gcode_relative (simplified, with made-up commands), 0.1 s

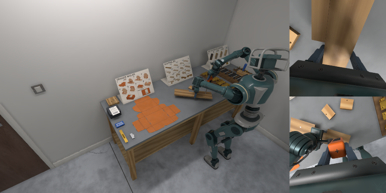R 411 75 271, 22 -6 -97, -21 -98 1, 42. L 473 178 52, 0 -1 -100, -75 66 -1, 76. Base. Camera -408 1347 1193, 66 -38 -65, -51 -86 -2

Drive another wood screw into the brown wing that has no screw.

T1 G91 G1 X0.0 Y-0.2 Z-1.0 A0.0 B0.0 C0.0 S31.9
T2 G91 G1 X0.0 Y0.0 Z0.0 A0.0 B0.0 C0.0 S65.8
